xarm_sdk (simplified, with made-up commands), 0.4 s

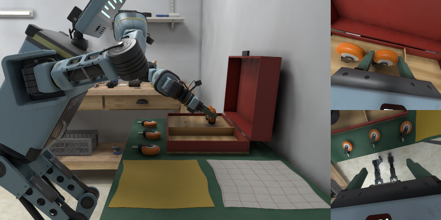R 352 -99 1073, 0 0 -100, 0 -100 0, 110. L 708 32 887, 84 -3 -55, -3 -100 0, 63. Base. Camera 471 -1185 1150, 2 98 -19, 100 -2 0
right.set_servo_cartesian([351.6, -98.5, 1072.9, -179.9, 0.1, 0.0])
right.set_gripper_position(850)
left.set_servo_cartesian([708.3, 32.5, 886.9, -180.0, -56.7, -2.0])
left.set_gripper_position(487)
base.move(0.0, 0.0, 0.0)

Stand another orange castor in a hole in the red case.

right.set_servo_cartesian([351.4, -98.5, 1072.8, -179.9, 0.1, 0.0])
left.set_servo_cartesian([708.6, 32.5, 881.8, -179.7, -56.9, -2.2])
left.set_gripper_position(402)
base.move(-0.1, -0.1, 0.0)
